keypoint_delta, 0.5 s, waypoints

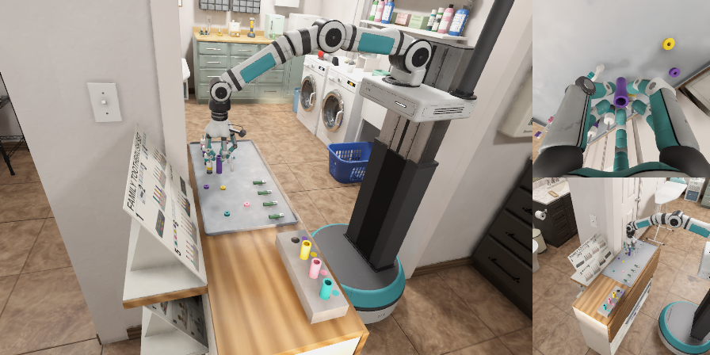R -132 548 1014, 0 100 0, -99 0 -15, 38, tips 0 -27 147, 26 -8 147, 16 22 147, -16 22 146, -25 -9 146. Base. Camera 632, 5 53 85, 100 -9 0

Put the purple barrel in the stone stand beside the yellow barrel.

R500509500495501499504500501t500502500i498501500m499498500r501499500l501501500 B500500500
